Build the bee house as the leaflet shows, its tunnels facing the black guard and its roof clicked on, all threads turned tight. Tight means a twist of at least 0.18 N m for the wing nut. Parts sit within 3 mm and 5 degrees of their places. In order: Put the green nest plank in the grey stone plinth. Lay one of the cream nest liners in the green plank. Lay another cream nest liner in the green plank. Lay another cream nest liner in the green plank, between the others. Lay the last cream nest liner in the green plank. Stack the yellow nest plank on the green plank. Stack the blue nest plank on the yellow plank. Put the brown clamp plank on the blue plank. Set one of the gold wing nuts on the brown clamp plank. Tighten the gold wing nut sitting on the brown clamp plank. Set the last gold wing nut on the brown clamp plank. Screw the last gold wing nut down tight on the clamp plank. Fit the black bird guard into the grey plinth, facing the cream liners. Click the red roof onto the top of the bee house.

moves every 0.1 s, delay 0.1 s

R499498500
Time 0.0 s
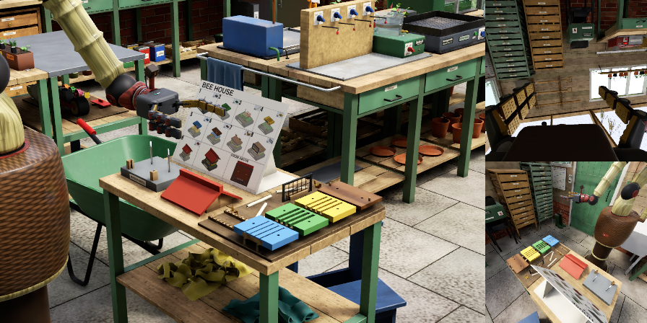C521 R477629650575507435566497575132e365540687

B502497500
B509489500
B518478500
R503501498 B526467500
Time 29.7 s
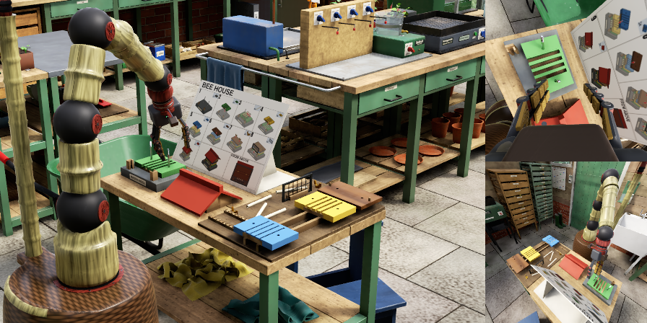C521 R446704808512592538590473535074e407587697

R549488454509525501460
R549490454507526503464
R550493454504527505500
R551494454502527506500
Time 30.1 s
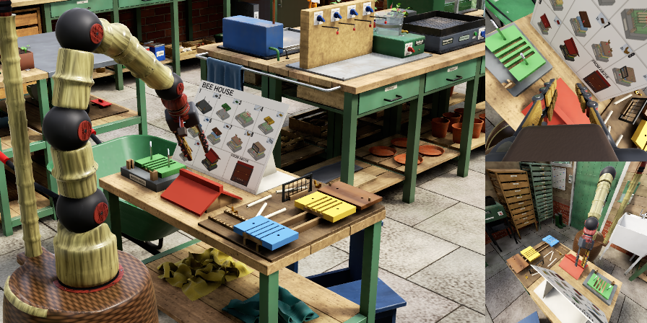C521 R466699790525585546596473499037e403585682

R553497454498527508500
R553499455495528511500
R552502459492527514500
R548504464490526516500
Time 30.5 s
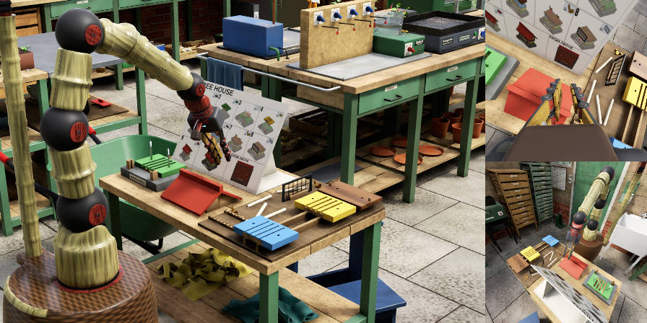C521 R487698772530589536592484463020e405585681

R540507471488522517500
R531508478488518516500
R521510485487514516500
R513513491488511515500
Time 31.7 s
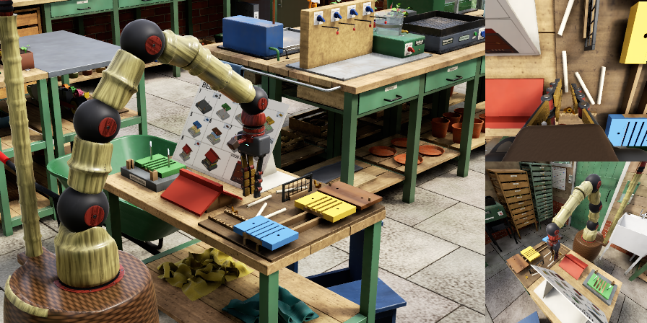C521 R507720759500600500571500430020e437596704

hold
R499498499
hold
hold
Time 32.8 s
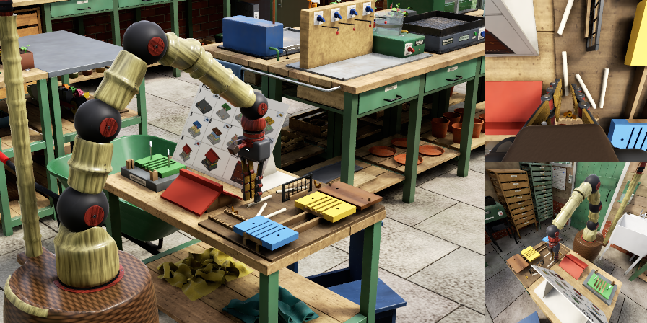C521 R508724759500600500571500430020e439597705

R499505499
R500501498
hold
R500499499500500500489
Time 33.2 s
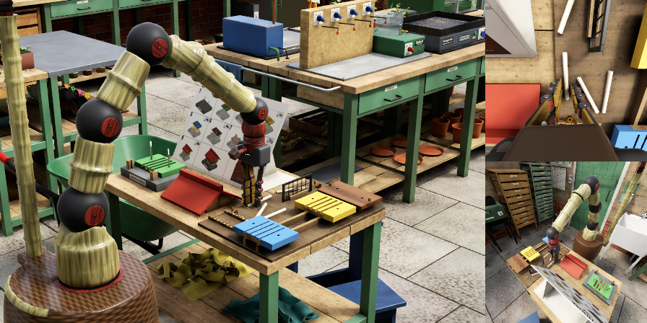C521 R508727759500600500572500430020e440598706

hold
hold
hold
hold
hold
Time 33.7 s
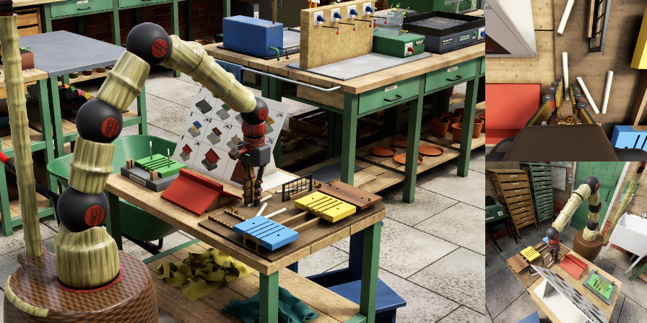C521 R508727759500600500572500430011e440598706

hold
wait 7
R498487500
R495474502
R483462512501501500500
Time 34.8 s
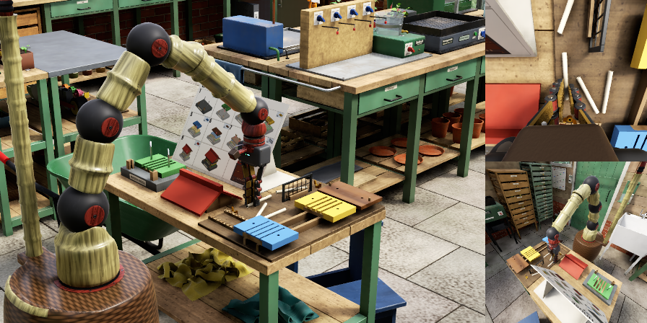C521 R508726759500600500572500430009e440598706

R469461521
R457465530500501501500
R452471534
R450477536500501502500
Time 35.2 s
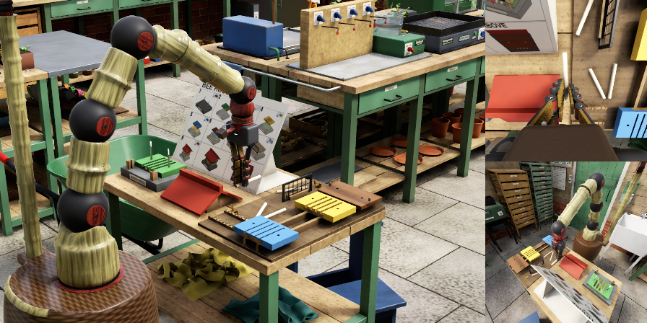C521 R497712767500600501571500429009e430593703

R449480536
R448482536
R448484537501500502500
R447486537501501502500
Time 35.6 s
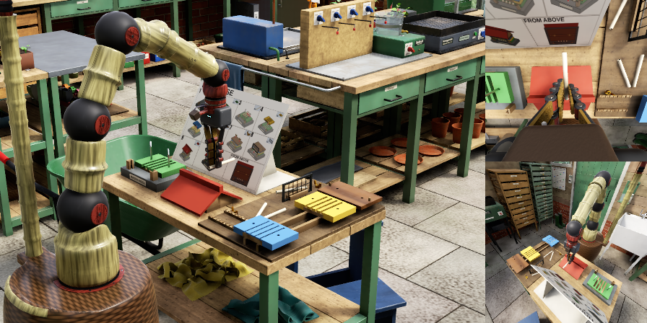C521 R476704781499600500570501429009e421591704

R447487537501501502500
R446489537
R447491538500501502500
R447494538
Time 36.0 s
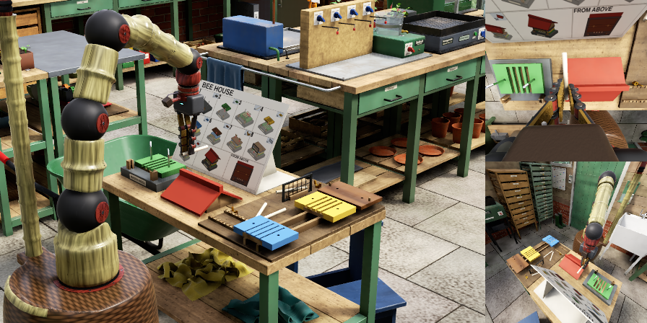C521 R455699796498600501570502428009e415591708

R447498538499501503500
R446503537499501503500
R448511536498501502500
R457524530497501502500
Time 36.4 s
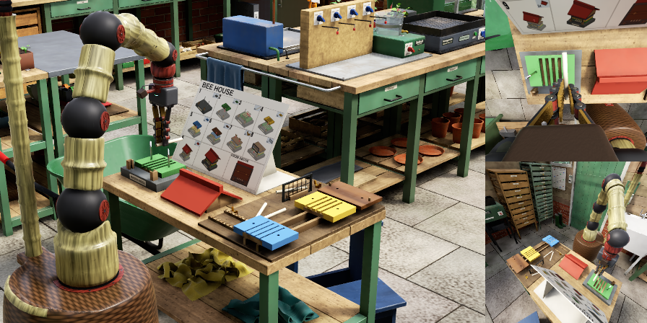C521 R433698812496600499568502427009e410593717

R468536522497501502500
R483537511498501502500
R493529502499500501500
R499514498
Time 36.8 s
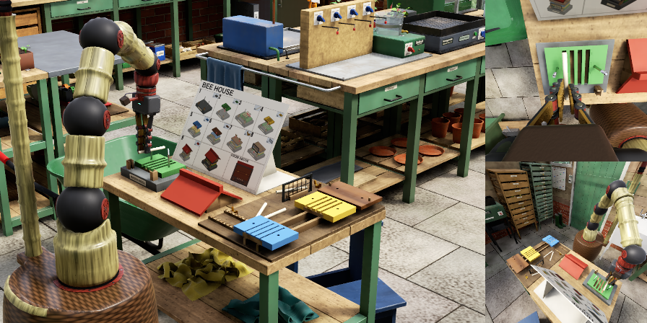C521 R419710822494600494567500426009e408600730

R500505497
hold
hold
hold
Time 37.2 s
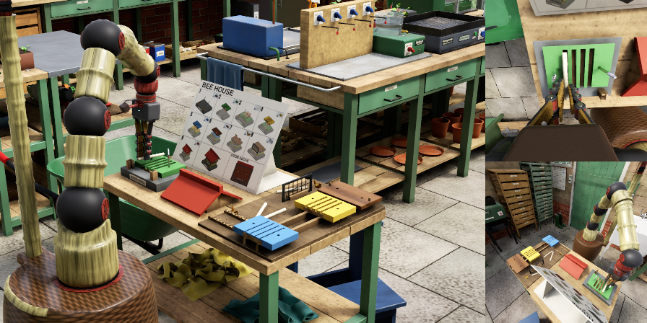C521 R419714821494600494568500426009e408601731

hold
R500498499
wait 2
R500503499
R501507499
R502508499
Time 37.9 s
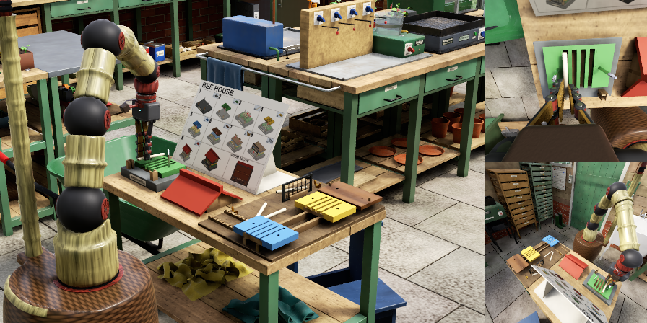C521 R419714822494600495568500426009e408601731

R502504500
R501500500
hold
hold
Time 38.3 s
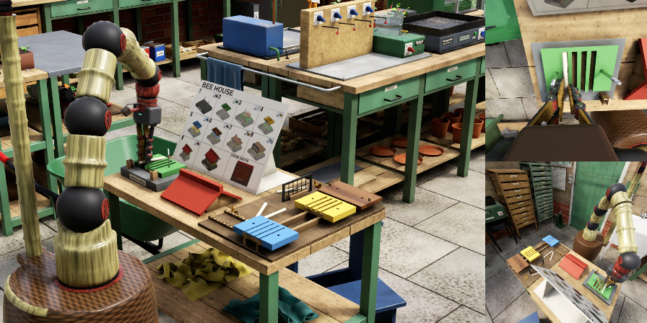C521 R420717822494600494568500426009e408602733

R500498499501500500506
hold
hold
hold
hold
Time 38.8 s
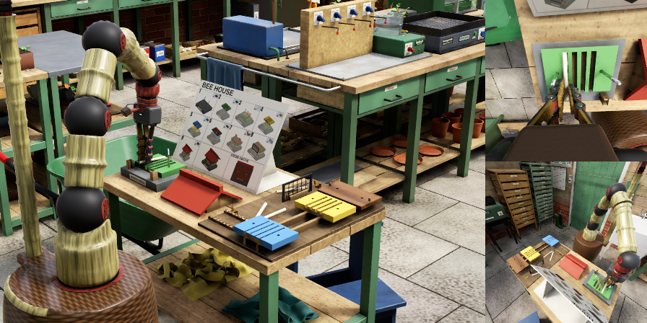C521 R420717822494600495568500426009e408602732

hold
hold
hold
R501494497503501500505
R502489495507501499500
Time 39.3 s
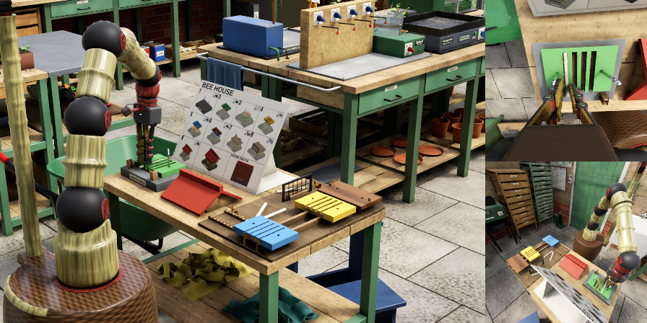C521 R420717822494600495568501426015e408602732

R505485488513502498500
R508485480517502497500
R513485471519503496500
R519486465519504495500
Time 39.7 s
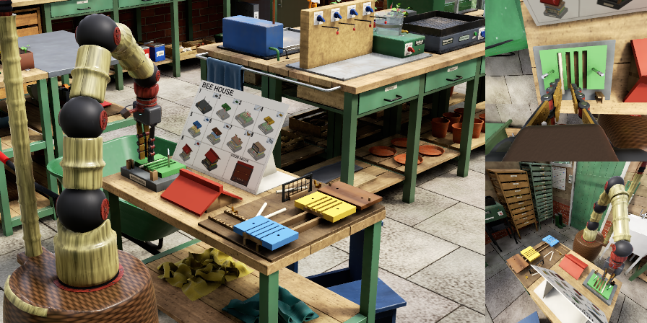C521 R422712817497599514566513426020e407595719

R527486460518505494500
R534487456517505494500
R541488455515506493500
R546489456512507492500
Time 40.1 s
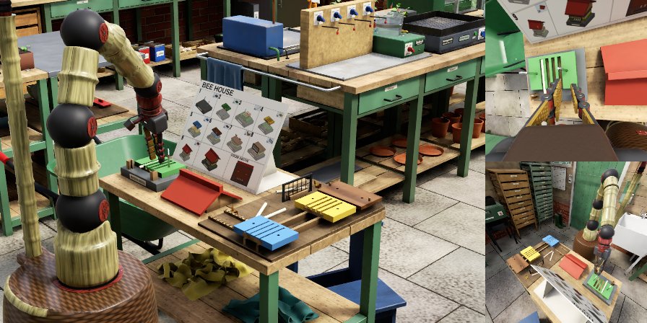C521 R434708801505592539562527427020e404588694

R550490459509507491500
R554492463505507491500
R557494468502508492500
R560495472499508493500
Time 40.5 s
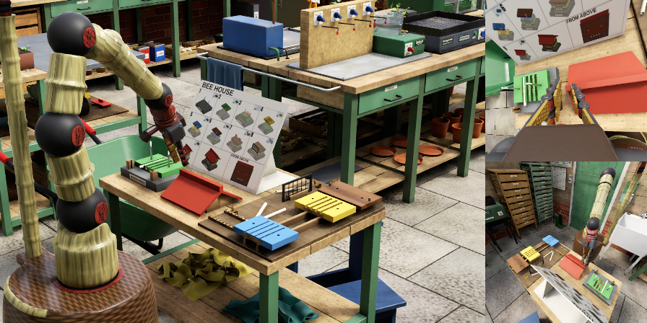C521 R455704786519585549559530425020e400586677

R563496477497508495500
R564497481495508496500
R565499486494508498500
R566501490493508500500
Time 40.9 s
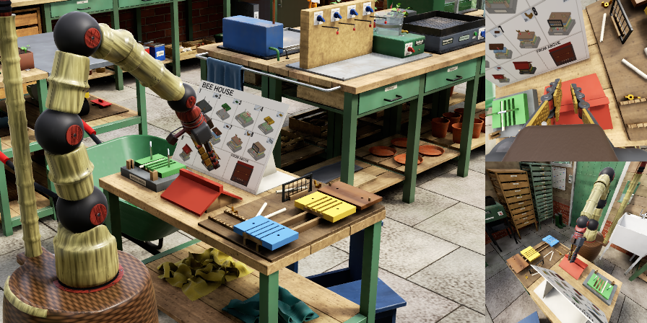C521 R480703778529585543552524418020e403587680

R567503494491507503500
R566506498490507505500
R565509503488506508500
R562512506488506510500
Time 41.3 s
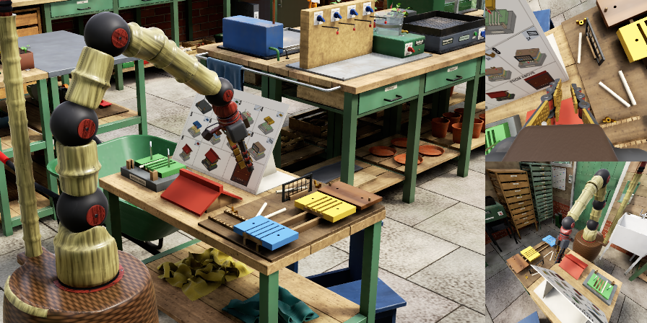C521 R506705776528591530543516411020e418589692

R556517508487505512500
R548521509487504513500
R535524508488503513500
R523525505489503512500
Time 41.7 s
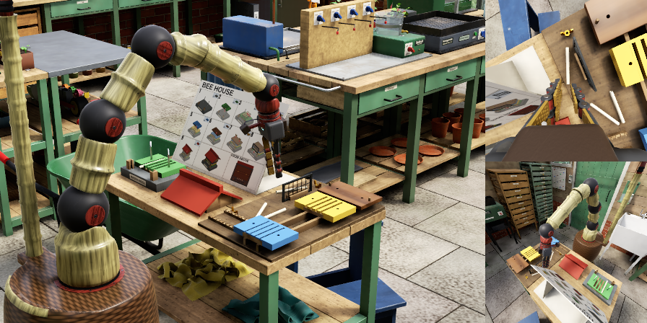C521 R527713781511599511535506407020e442601710

R511523502492502509500
R504517501495501505500
R500509499
R499502499500500500500
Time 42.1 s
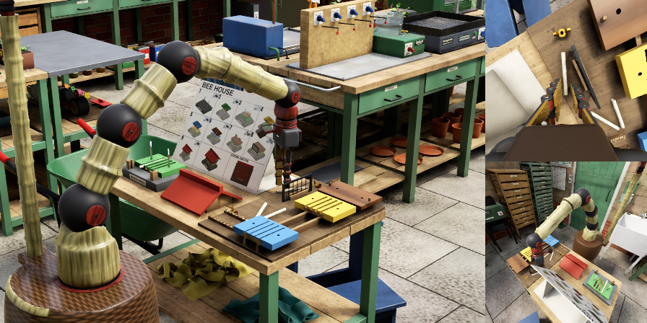C521 R532722782500600500533500406020e456613720

hold
hold
hold
hold
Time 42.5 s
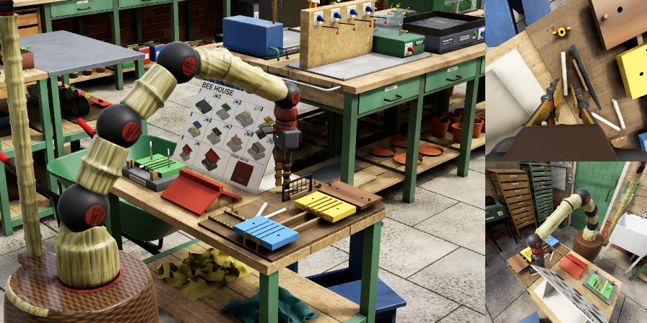C521 R532722782500600500533500406020e456613720

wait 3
R500504500
R501509502
R501513501
R501510500
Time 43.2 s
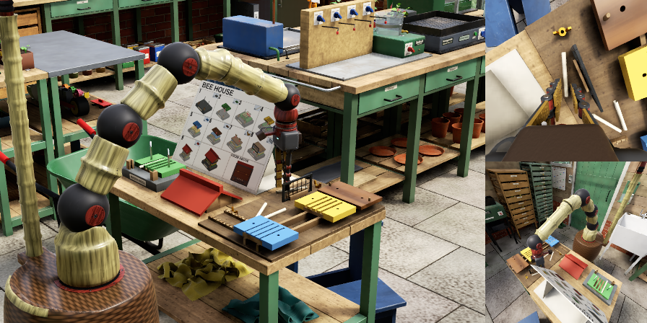C521 R532724783500600500533500406020e457614721

R500505499
hold
hold
R500501499500500500490
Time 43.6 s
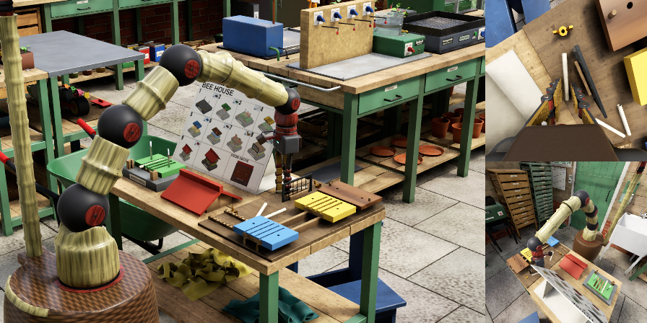C521 R532727783500600500533500406020e458615722

hold
hold
hold
hold
R499501498500500500493
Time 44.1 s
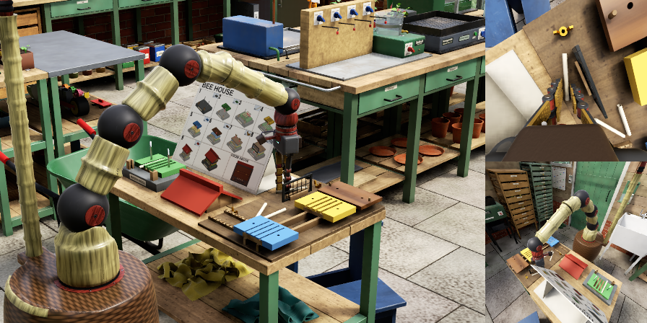C521 R532727783501600500533500406013e458615722

R499500498500500500497
hold
Re506502505
hold
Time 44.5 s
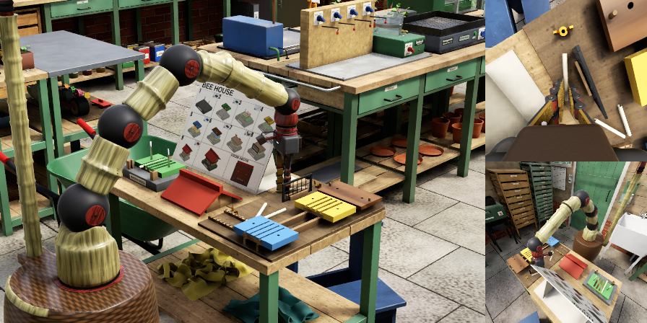C521 R532727783501600500533500406009e458615722

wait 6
R499500498500500500511
hold
hold
hold
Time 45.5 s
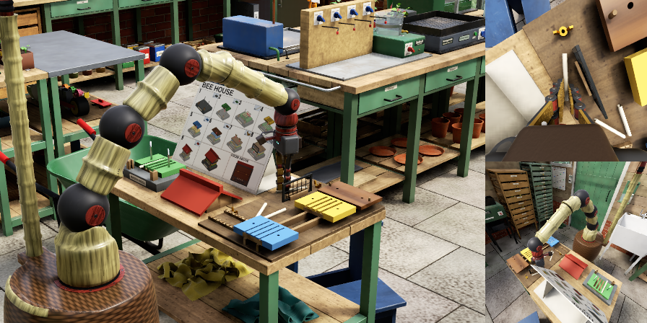C521 R532727783501600501533500406008e458615722

hold
hold
hold
hold
R499498499
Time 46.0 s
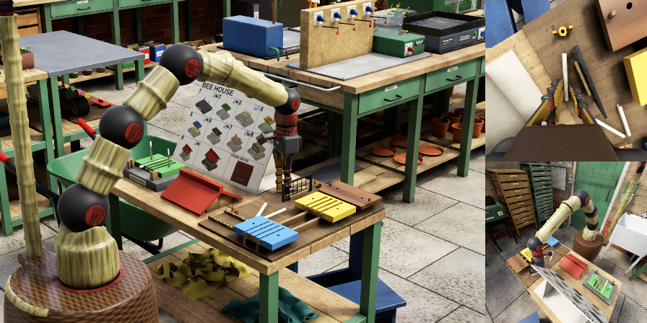C521 R533727783501600500533500406018e458615722

R499493499
R499488499
R500485499
R500488499
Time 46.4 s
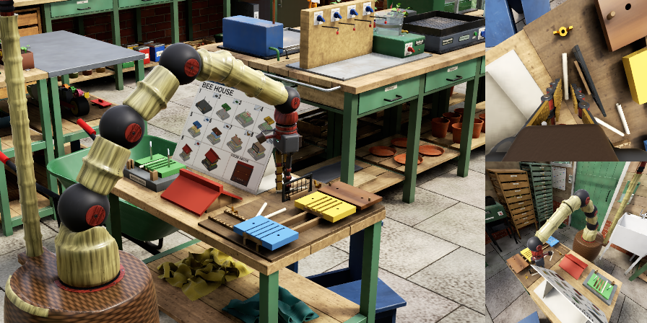C521 R532725783501600500533500406020e457614721

hold
hold
hold
hold
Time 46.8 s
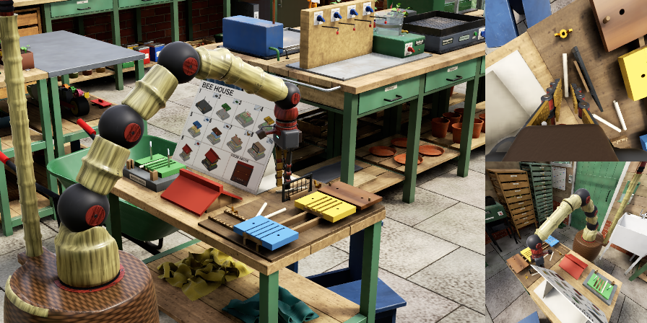C521 R532723783501600500533500406020e457613721

hold
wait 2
R499503498
R499508498
R499511498500501501500
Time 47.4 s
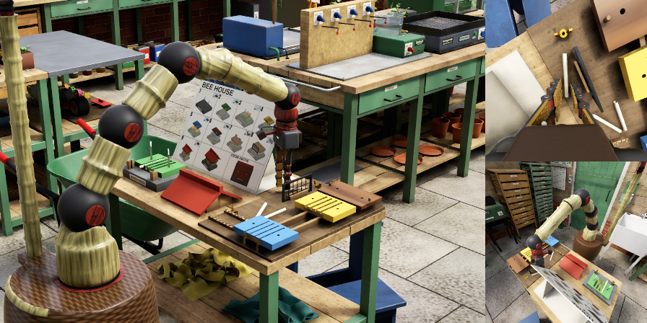C521 R532724783501600500533500406020e457613721

R499509499
R500505499
hold
R500501499500499500490
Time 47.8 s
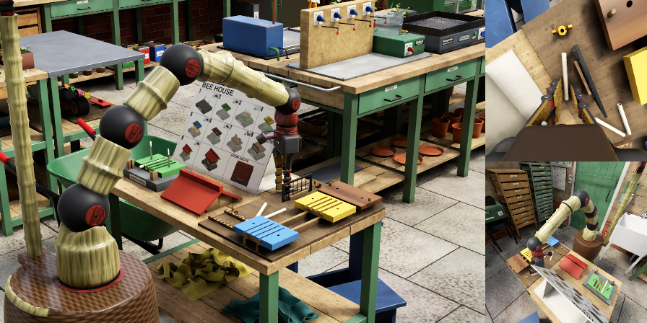C521 R532727783500600500532500405019e458615722

hold
R499501499500500500500
hold
hold
